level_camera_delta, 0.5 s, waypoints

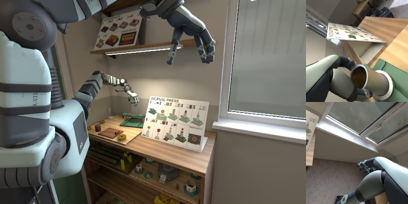R 91 -4 383, 0 100 0, 97 0 23, 81, tips 13 -10 103, 18 89 104, 3 90 105, -11 90 102. L -178 319 1126, 0 100 0, -87 0 49, 48, tips 12 -8 104, 20 -69 105, 6 -69 105, -9 -36 47. Base. Camera 507, -1 26 96, 100 5 0

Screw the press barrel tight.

R500500501500500500500 L496500498500490501503t500502500i500499500m500499499r500500500 B500500500
